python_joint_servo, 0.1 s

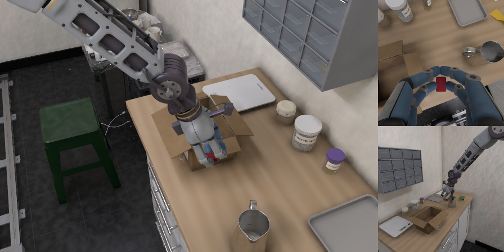R joints 19 48 88 0 19 90, 861 -245 1041, 39 -14 -91, -32 -95 1, 0, tips 18 -7 142, 18 4 141, -18 16 145, -18 -16 146. Torso joints 577. Camera 586 -759 1701, 27 66 -70, 93 -37 0
arm.servo_j([0.338, 0.838, 1.535, -0.007, 0.339, 1.564])
arm.gripper.move(0.000)
arm.move_thumb(0.018, -0.007, 0.142)
arm.move_index(0.018, 0.004, 0.141)
arm.move_middle(-0.018, 0.016, 0.145)
arm.move_ring(-0.018, -0.016, 0.146)
torso.move(0.577)

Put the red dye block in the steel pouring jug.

arm.servo_j([0.408, 0.861, 1.498, -0.054, 0.328, 1.640])
arm.move_thumb(0.018, -0.010, 0.143)
arm.move_index(0.018, 0.008, 0.143)
arm.move_middle(-0.018, 0.007, 0.142)
arm.move_ring(-0.018, -0.007, 0.143)
